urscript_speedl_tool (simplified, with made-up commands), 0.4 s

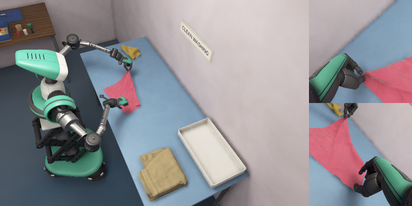R -216 1446 1153, 12 98 13, 62 -18 76, 17, tips 15 25 124, 15 70 125, 6 43 74, -10 40 66, -22 39 59. L -196 1408 1527, 0 100 -1, -93 -1 -37, 0, tips 16 -39 124, 17 -53 125, 6 -45 63, -10 -43 56, -22 -41 51. Base. Camera 2320, 2 77 63, 100 -2 0

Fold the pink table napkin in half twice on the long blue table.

right: speedl(in_tool([-0.015, 0.000, -0.013, 0.13, 0.08, -0.47]), a=5)
right: rq_move(209)
right: set_thumb([0.000, 0.000, 0.000])
right: set_index([0.000, 0.000, 0.000])
right: set_middle([0.000, 0.000, 0.000])
right: set_ring([0.000, 0.000, 0.000])
right: set_little([0.000, 0.000, 0.000])
left: speedl(in_tool([-0.031, -0.063, 0.068, -0.25, 0.01, -0.30]), a=5)
left: rq_move(255)
left: set_thumb([0.000, 0.000, 0.000])
left: set_index([0.000, 0.000, 0.000])
left: set_middle([0.000, 0.000, 0.000])
left: set_ring([0.000, 0.000, 0.000])
left: set_little([0.000, 0.000, 0.000])
set_base([0.000, 0.000, 0.000])
